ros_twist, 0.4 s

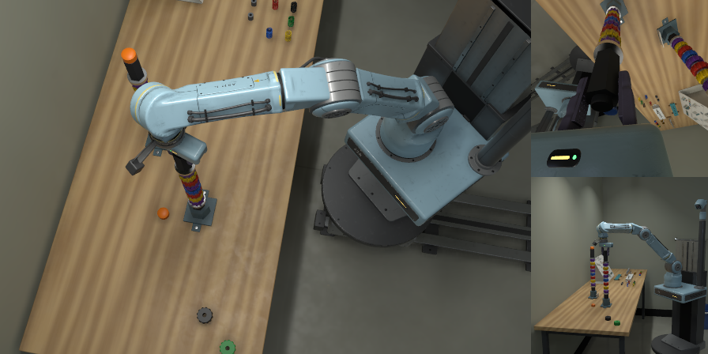R 636 -204 1126, 0 -1 -100, 41 -91 1, 35. Base. Camera 760 268 2211, -21 -27 -94, -80 60 1

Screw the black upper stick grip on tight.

twist: {linear: {x: -0.033, y: 0.000, z: 0.000}, angular: {x: 0.03, y: 0.01, z: -1.99}}
gripper: {position: 0.024}
cmd_vel: {linear: {x: 0.000, y: 0.000}, angular: {z: 0.000}}
